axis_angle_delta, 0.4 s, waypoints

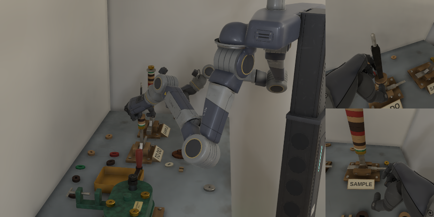R 500 -164 79, -5 50 -87, 100 9 -1, 25, tips 16 19 107, 16 74 107, 6 44 74, -10 41 66, -21 39 59. L 470 155 165, 18 -47 -86, -93 -37 0, 25, tips 16 -19 107, 16 -75 108, 6 -44 74, -10 -40 65, -21 -39 59. Base. Camera -434 1482 782, 49 -80 -34, -85 -52 1

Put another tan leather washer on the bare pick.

right position: 0.0 0.0 0.0; rotation: -0.20 -0.98 -0.02 0.1; gripper: 2.4; thumb: 0.0 -0.1 0.0; index: 0.0 0.0 0.0; middle: 0.0 0.0 0.0; ring: 0.0 0.0 -0.1; little: 0.0 0.0 0.0
left position: 2.7 5.1 10.5; rotation: 0.05 0.04 -1.00 2.4; gripper: 2.4; thumb: 0.0 0.0 0.0; index: 0.0 0.0 0.0; middle: 0.0 0.0 0.0; ring: 0.0 0.0 0.0; little: 0.0 0.0 0.0
base: 0.0 0.0 0.0
